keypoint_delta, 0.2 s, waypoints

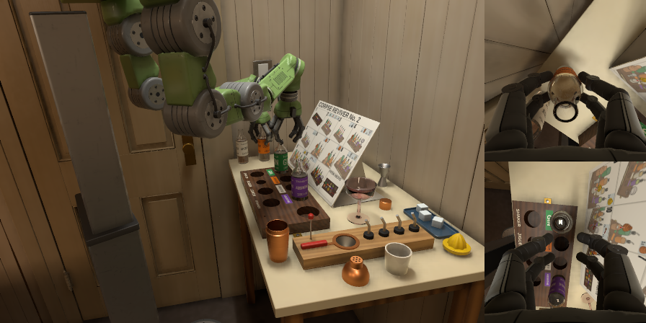R 135 347 1096, -5 98 19, 97 0 25, 35, tips 18 -25 147, 18 26 147, -18 26 147, -18 -26 147. L 64 431 1359, 11 99 13, 75 0 -66, 37, tips 18 27 146, 18 -27 146, -18 -27 146, -18 27 146. Base. Camera 529, -3 36 93, 100 7 0

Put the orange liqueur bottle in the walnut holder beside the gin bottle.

R527480442512497523492497507t500505498i500492498m500493498r500508498 L500499499488500511513500489t500492498i500512497m500513497r500487497
